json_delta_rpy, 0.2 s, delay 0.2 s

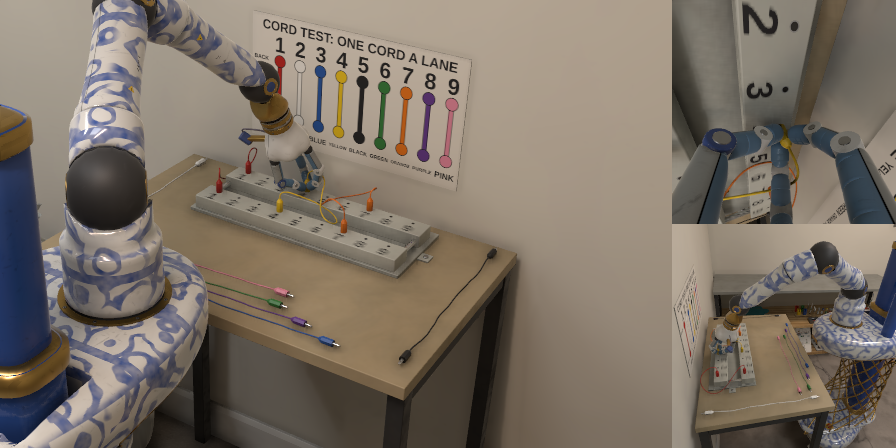R 660 23 52, 37 -20 -91, 81 -41 42, 6, tips 0 -10 143, 8 9 144, -12 2 143. Base. Camera -867 -802 940, 78 39 -49, 47 -88 5

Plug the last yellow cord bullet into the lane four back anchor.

{"arm": {"position": {"x": -0.5, "y": 1.6, "z": 4.0}, "rotation": {"roll": 0.0, "pitch": -0.2, "yaw": -0.1}, "grip": 0.00, "thumb": {"thumb_x": 0.0, "thumb_y": -16.4, "thumb_z": 8.5}, "index": {"index_x": 18.0, "index_y": 10.3, "index_z": 12.4}, "middle": {"middle_x": -18.6, "middle_y": 9.5, "middle_z": 12.2}}}
